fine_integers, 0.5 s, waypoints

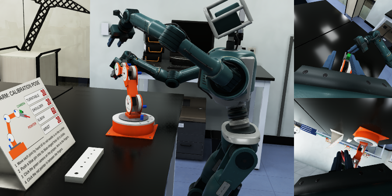R 602 -101 197, 12 92 -37, -83 -11 -55, 11. L 583 20 378, 49 -57 -67, -77 -63 -2, 44. Base. Camera 199 1744 546, 12 -96 -24, -99 -13 4
60229,-10111,19717,-17126,10095,5251,1053,58287,2029,37811,23457,-11244,10669,4369,0,0,0

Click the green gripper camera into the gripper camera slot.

60231,-10110,19715,-17144,10086,5271,2253,58272,2028,37800,23456,-11243,10671,4368,-1,-4,-2
